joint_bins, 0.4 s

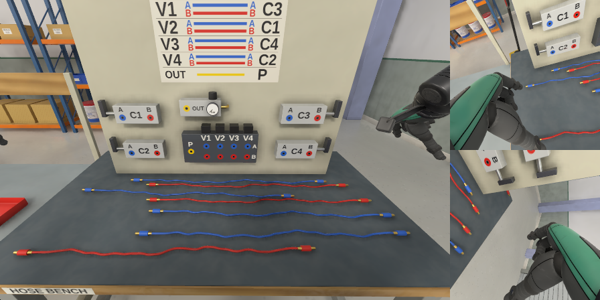R joints 81 65 -52 95 40 -89 4, 566 -475 297, 1 -61 -79, 100 0 1, 72, tips 15 -12 123, 15 106 124, 6 44 74, -10 40 66, -21 39 60. L joints 44 78 -1 86 85 -88 17, 478 506 317, 5 -30 -95, -98 -22 1, 72, tips 15 12 123, 15 -106 124, 6 -44 74, -10 -40 66, -22 -39 60. Torso joints 268. Base. Head 0 22. Camera 138 1 501, 89 0 -46, 0 -100 0

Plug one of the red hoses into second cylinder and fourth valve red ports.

128 128 128 129 128 128 128 190 128 128 128 128 128 128 128 128 128 128 128 128 128 128 128 162 58 66 104 29 132 120 190 128 128 128 128 128 128 128 128 128 128 128 128 128 128 128 128 128 128 128 128 128
